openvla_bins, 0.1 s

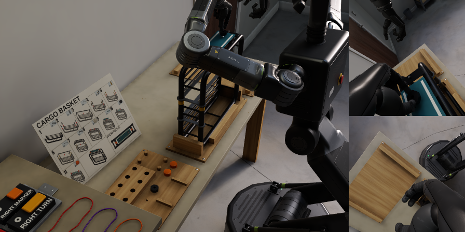R 347 -497 1971, -70 27 66, 54 80 25, 41, tips 15 19 124, 24 75 125, 6 75 125, -10 40 66, -21 39 60. L 199 -361 1726, -1 81 59, -47 52 -71, 5, tips 15 -32 124, 16 -61 125, 7 -43 74, -10 -40 66, -21 -39 59. Base. Camera 1180, 0 -80 -60

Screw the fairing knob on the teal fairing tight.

128 128 128 128 128 128 112 128 128 128 128 128 128 128 128 128 128 128 128 128 128 128 128 128 128 127 96 104 0 128 125 128 129 131 127 128 128 128 128 128 128 127 128 127 128 128 128
